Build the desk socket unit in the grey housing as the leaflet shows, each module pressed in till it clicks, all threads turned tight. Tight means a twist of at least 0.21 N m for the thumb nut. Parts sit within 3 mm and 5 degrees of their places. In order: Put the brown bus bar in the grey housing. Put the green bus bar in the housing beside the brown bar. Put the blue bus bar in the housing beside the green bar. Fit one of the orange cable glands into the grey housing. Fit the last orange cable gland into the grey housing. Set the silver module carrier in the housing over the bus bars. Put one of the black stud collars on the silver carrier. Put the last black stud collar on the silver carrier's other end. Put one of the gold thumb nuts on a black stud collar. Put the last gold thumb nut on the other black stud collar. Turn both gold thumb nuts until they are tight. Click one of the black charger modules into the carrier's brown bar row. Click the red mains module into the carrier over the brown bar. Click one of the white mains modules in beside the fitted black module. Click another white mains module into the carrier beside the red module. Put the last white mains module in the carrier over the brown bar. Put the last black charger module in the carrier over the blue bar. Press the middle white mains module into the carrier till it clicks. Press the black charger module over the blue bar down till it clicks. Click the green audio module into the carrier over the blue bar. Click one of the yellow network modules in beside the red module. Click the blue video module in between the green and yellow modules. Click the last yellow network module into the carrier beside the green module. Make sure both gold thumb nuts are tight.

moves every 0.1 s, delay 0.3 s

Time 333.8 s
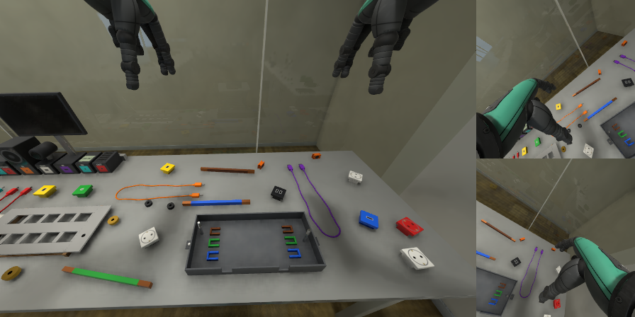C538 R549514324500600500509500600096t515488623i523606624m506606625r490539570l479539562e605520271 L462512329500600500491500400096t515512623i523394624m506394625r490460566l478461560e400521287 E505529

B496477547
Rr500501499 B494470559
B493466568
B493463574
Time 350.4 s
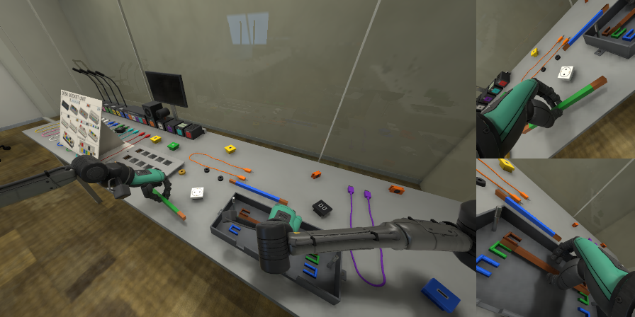C537 R526613312507599513548485586028t515524625i524567625m506568626r490540566l479539560e595558277 L433607338501600500438500422003t515462623i523444625m506444624r490457556l478458551e374543250 E505529

Rt500504499
Rt500502500i500497500m500496500
R501499500t501510498i500496499m500495498l500500499
Rt503531490i498486496m500486494r500500498l500500498
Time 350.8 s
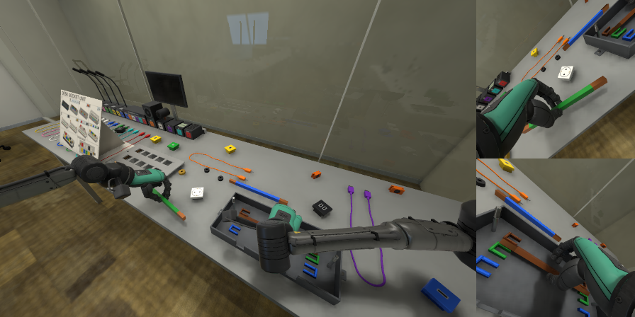C537 R526613312507599513548485586028t515524624i524567625m506568626r490540566l479539560e595558277 L433607338501600500438500422003t515462623i523444625m506444624r490457556l478458551e374543250 E505529

R501498501t506549474i497478490m499479488r500500497l501500497
Rt508549466i497475488m499477487
R500499500t506538474i497480490m499481489r500500497l501501497
Rt504533481i498478491m500482491r500500497
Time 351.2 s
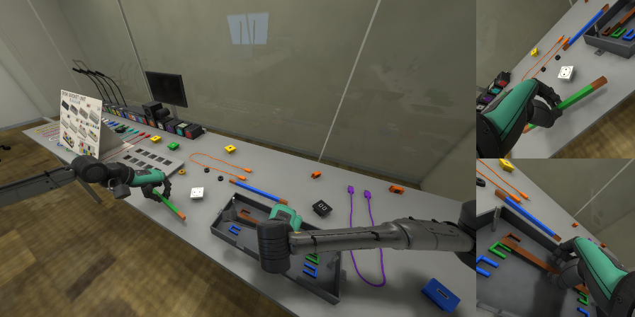C537 R526613312507599513548485586014t516532623i523561624m506561623r490540565l479539559e595558277 L433607338501600500438500422003t515462623i523444625m506444624r490457556l478458551e374543250 E505529

Rt501526486i502480492m500486494l500500498
Rt498522489i503485495m499490496r500500497l500500498
Rt496517492i500489496m497493497l500500498 Li493532480
Rt494509496i499494498m498496498r500501497l500501498
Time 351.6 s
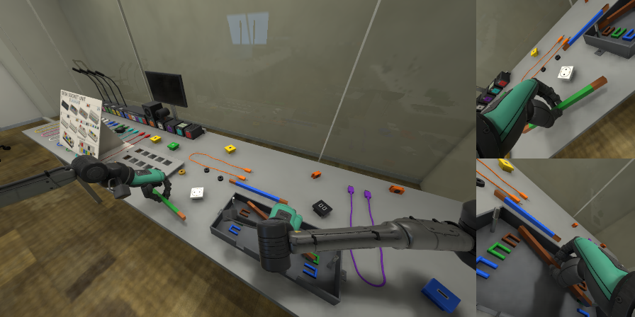C537 R526613312507599513548485586002t519542620i518560623m506557621r490540562l479540556e595558277 L433607338501600500438500422003t515462623i523444625m506444624r490457556l478458551e374543249 E505529

Rt494502499i500497499m500499499l500501498
Rt495499500i500499499m500501500r499501498l500501498
R500499499t496497501i500501500m500502501r499501498
Ri500499500m500500501l500501499
